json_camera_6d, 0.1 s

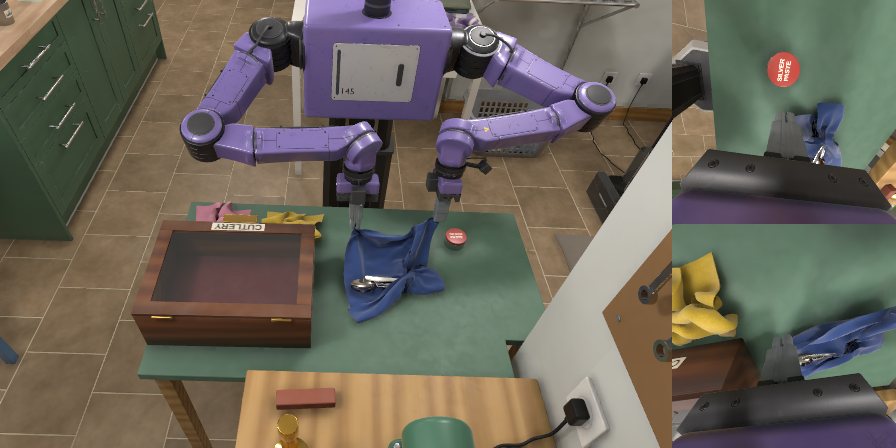R 46 -5 1144, -3 82 58, 100 2 2, 2. L 256 -21 1162, -4 79 61, 1 61 -80, 2. Base. Camera 931, 4 -68 -73
{"right": {"position": [0.046, -0.005, 1.144], "rotation": [-0.007, -0.576, 0.817, 0.999, 0.023, 0.025], "gripper": 0.002}, "left": {"position": [0.256, -0.021, 1.162], "rotation": [0.999, 0.028, 0.029, 0.006, 0.606, -0.795], "gripper": 0.002}, "base": [0.000, 0.000, 0.000]}

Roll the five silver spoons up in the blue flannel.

{"right": {"position": [0.045, -0.006, 1.149], "rotation": [-0.007, -0.586, 0.810, 0.999, 0.025, 0.027], "gripper": 0.000}, "left": {"position": [0.256, -0.021, 1.168], "rotation": [0.999, 0.025, 0.026, 0.005, 0.612, -0.791], "gripper": 0.003}, "base": [0.000, 0.000, 0.001]}
